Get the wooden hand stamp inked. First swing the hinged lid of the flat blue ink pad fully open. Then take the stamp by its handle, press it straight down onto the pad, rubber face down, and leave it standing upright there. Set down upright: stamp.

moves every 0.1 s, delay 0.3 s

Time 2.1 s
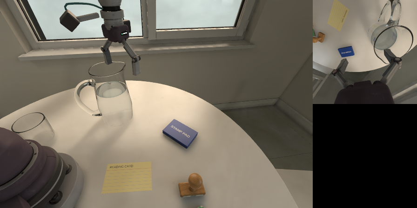C540 R478542331500600500420500560092e447494294

hold
R508501498
R521501496
R535507493500501500500
R546514491500502499500
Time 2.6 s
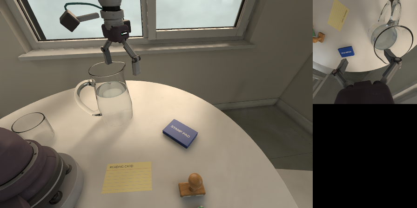C540 R478542331500600500420500560092e447494294

R544518491501507497500
R536518492502513493500
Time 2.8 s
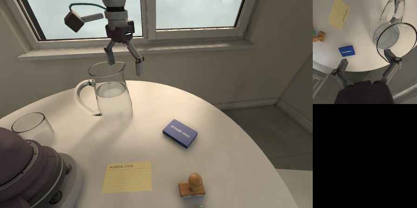C540 R481542330500600500420500560092e448495295

R527516494503518491500
R522516496503521489500
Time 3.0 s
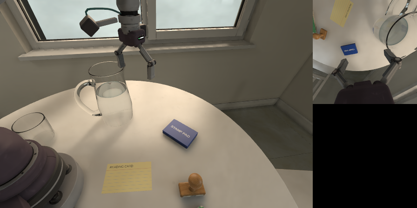C540 R488544329500600500420500561092e452497296

R520516497504523489500
R519517496504523488500
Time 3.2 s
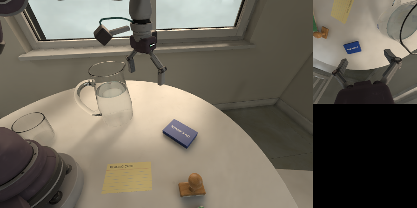C540 R494547328503600501425502566092e455500297

R518517496504523489500
R518518496503523489500
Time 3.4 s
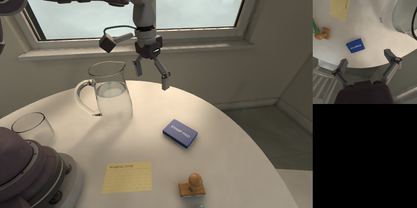C540 R498550327509600502434505575092e455500297

R518519497503523489500
R517521496503523489500
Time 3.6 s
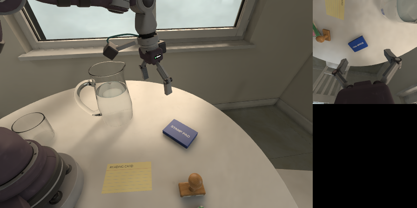C540 R501552326516599503444506583092e455500297

R517521496504523489500
R517522496504522489500
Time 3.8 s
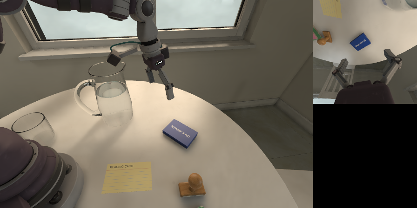C540 R504555326522598502456508589092e455500298

R516523497504522489500
R516524497503522489500
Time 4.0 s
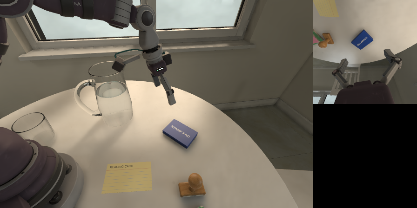C540 R506559325528596501469509595092e455501299

R515524497503523489500
R515524497503523489500
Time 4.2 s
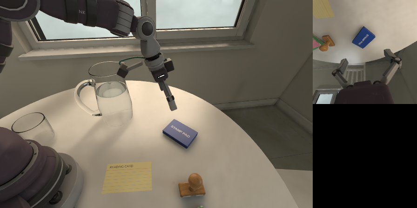C540 R509562325534594499481508598092e456502300

R514525497504523489500
R513526497504523489500
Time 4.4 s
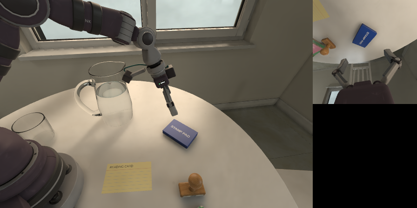C540 R512566324539592496494507600092e457504301

R512526497504523489500
R511527497504523489500
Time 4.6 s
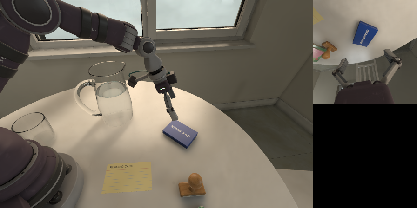C540 R514570324543590492508505600092e458506303

R510526497503521489500
R508526497503519490500
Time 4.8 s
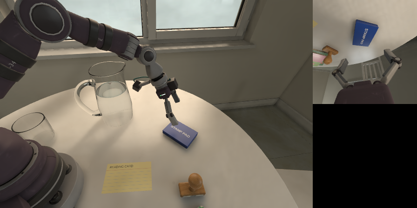C540 R516575323548587488521502598092e459509305

R506520498502514493500
hold
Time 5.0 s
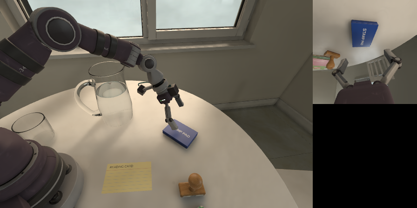C540 R518579323551585483533498594092e461514308

hold
hold
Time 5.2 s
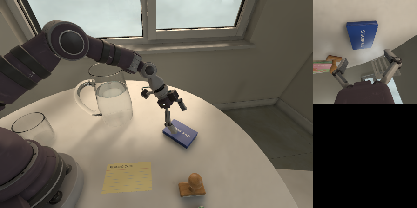C540 R519583322554582479543495590092e461518310

hold
R500502500
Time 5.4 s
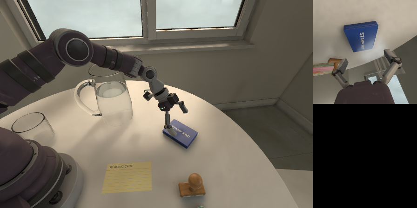C540 R520585322554581477547494588092e462521311

R502510499500501500500
R505518498
R505523497
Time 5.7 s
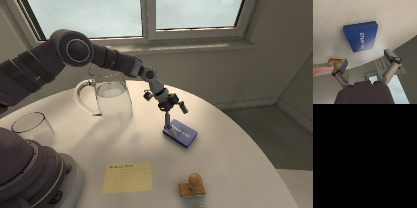C540 R520585322554581477547493588092e462522311

R504522498
R502519499
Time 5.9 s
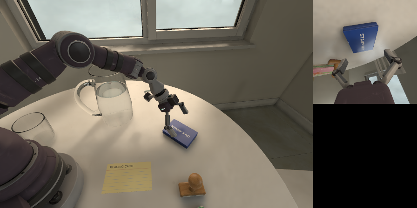C540 R520587322554581477547493588092e462522311

R501514500
R500509500
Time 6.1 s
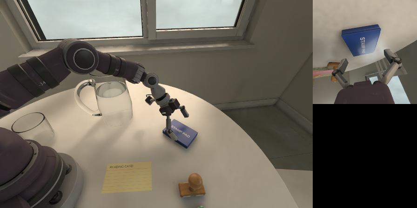C540 R521590321554581477548494588092e463526311

hold
hold
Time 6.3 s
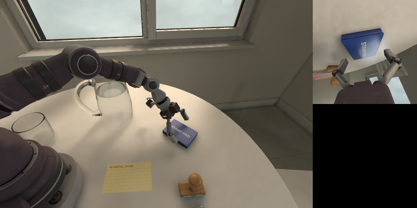C540 R522593321554581477548494588092e464528312

R500500500500500500477
R500500500
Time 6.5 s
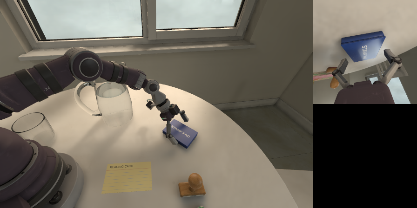C540 R522595321554581477548493588092e464530312

hold
hold
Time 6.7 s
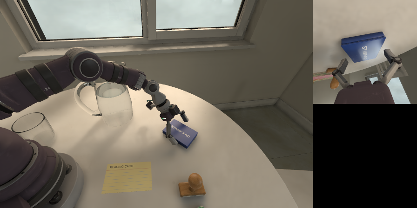C540 R522595321554581477548493588092e464530312

hold
hold
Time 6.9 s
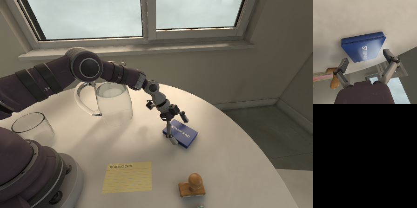C540 R522595321554581477548493588085e464530312

hold
hold
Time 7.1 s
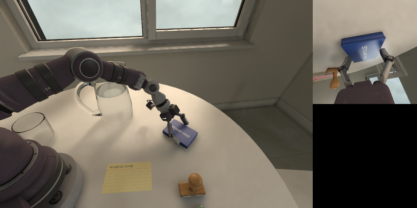C540 R522595321554581477548493588075e464530312

R499499499496497503500
R498497498492495506500
R496495497488493509500
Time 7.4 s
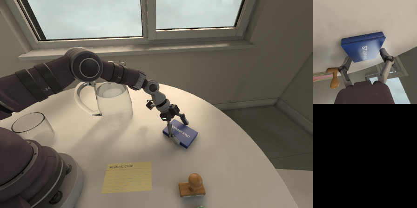C540 R522595321554581477548493588074e464530312

R496495496486492511500
R496495495485492511500
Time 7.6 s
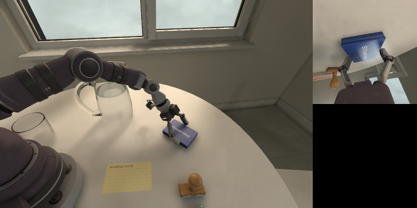C540 R521595321553581476547496588074e464530312

R497495496485492511500
R496495497485492510500
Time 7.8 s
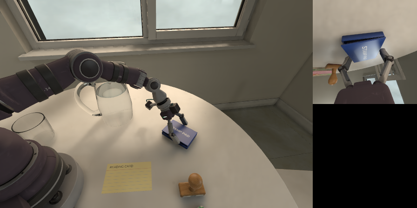C540 R521594321550582472543504590074e464531312

R497496498487493508500
R497497498491495506500
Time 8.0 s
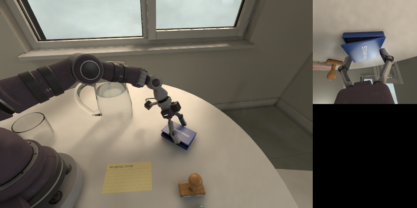C540 R520593320546583468538514591074e463532313

R499499499495497503517
hold
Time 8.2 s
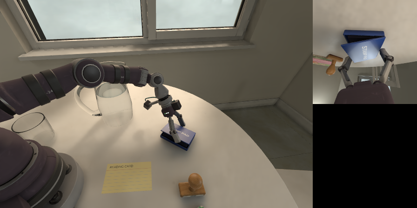C540 R520592319543582463533523591074e463535313

R500500500
hold
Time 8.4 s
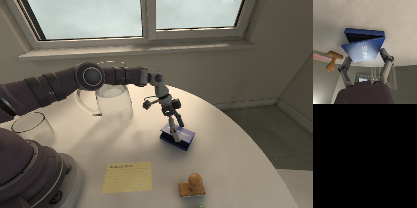C540 R519592319541582460530529591074e463537313

hold
hold
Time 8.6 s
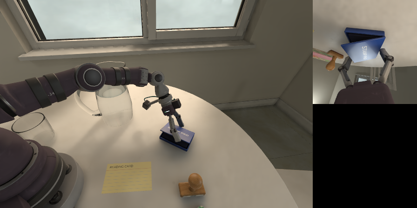C540 R519592319541582460529530591076e463538313

R500499500501501499500
R501496499507502498500
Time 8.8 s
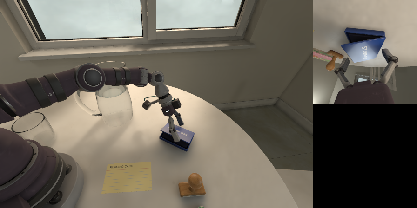C540 R519592319541582459529530591089e463538313

R500493499514503495492
R498489499519503494500
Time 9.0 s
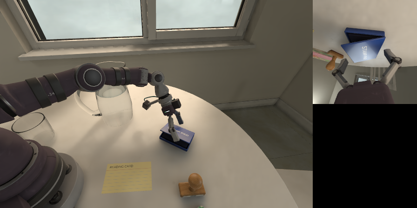C540 R519592319541582460529530591091e463538313

R494486499521502492480
R490484498522502492500
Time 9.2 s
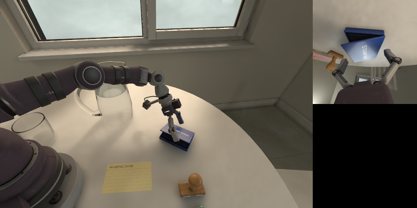C540 R520591319542582462531527591091e463537313

R488485496522502492476
R487487494522503493500
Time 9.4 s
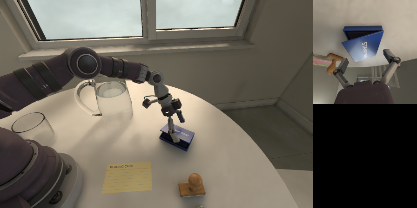C540 R519590319544585470533515593086e463529312

R486489493522503493481
R486492492522503493500
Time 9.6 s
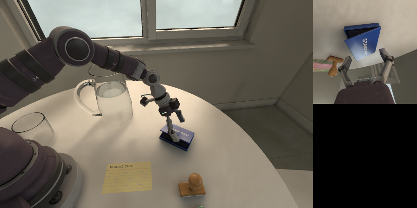C540 R518587318548585480535502594070e464520309

R486495492522503493479
R487498492522503493500
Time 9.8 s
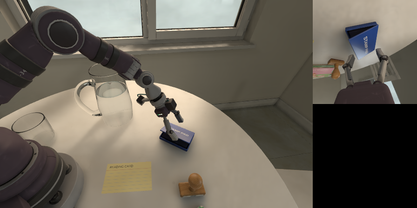C540 R516585317552585490536489593058e463513305

R487500492522504493481
R487502492522504492500
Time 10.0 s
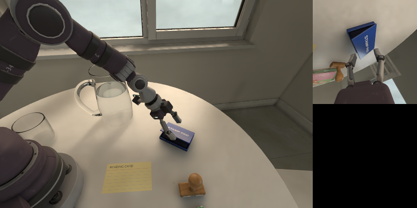C540 R514583316555584500537476590045e463508301

R488503493522503492489
R490504494522503492500
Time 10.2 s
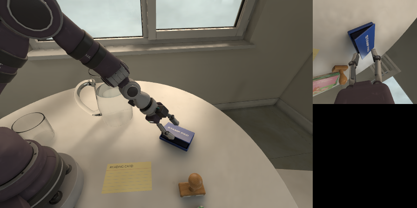C540 R512583315558581509537464586033e462506298

R493504496522503493500
R495505498522503493500
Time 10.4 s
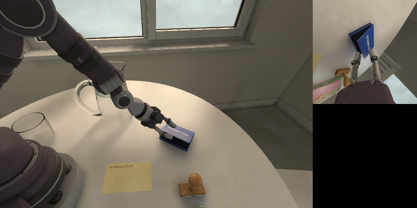C540 R509583314562576517537452580020e462504295

R498504499522503493500
R504507501516503494500
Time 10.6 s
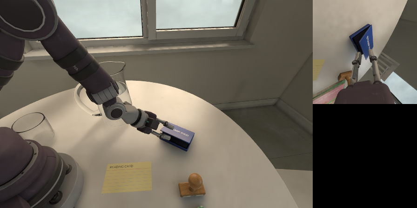C540 R508584313566571526536441572020e464505294

R511509504
R514510507
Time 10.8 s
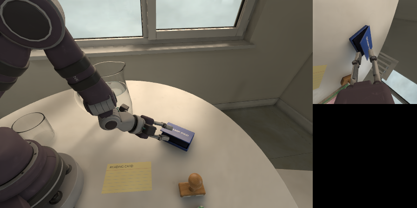C540 R507585313569565533534431564020e466507292

R513507508
R510501507
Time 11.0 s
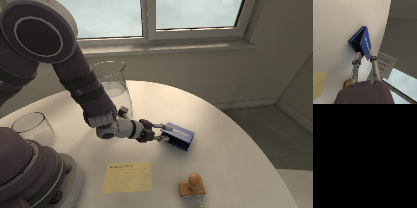C540 R508586313571559538533424557020e469510290

R507494507
R504489506
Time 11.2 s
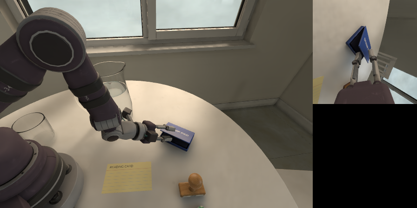C540 R510588314572558538533423555020e471513290

R502487506
R501487505
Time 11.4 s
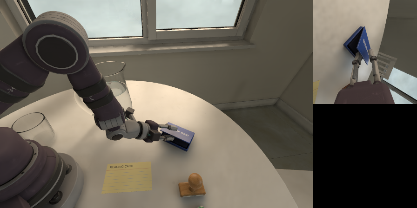C540 R512588315572558538533423555020e472514290

R501489504
R501492503
